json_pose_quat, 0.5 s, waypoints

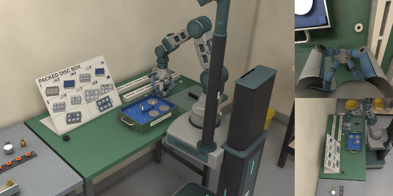R 457 -146 32, 0 0 -100, 57 -82 1, 37, tips 0 -28 156, 22 0 157, 0 28 156, -33 0 158. Base. Camera -651 1220 1022, 57 -64 -51, -74 -67 0
{"arm": {"position": [0.457, -0.146, 0.032], "rotation": [0.003, 0.954, 0.301, 0.001], "gripper": 0.037, "thumb": [0.000, -0.028, 0.156], "index": [0.022, 0.000, 0.157], "middle": [0.000, 0.028, 0.156], "ring": [-0.033, 0.000, 0.158]}, "base": [0.000, 0.000, 0.000]}

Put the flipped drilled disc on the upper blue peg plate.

{"arm": {"position": [0.446, -0.088, 0.092], "rotation": [-0.002, 0.937, 0.350, 0.002], "gripper": 0.022, "thumb": [0.000, -0.025, 0.155], "index": [0.009, 0.000, 0.151], "middle": [0.000, 0.020, 0.152], "ring": [-0.019, 0.000, 0.153]}}
